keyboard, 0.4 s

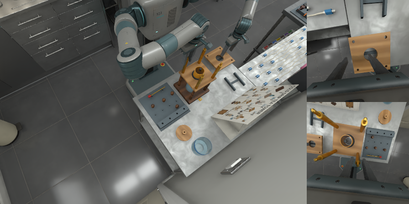R 206 796 591, 0 100 0, -83 0 -56, 35. L 582 1037 859, 0 100 0, -83 0 -56, 82. Base. Camera 1901, 2 92 39, 100 -2 0

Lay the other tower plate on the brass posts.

R> a8 r59 s8 i2 e4 L> d1 f24
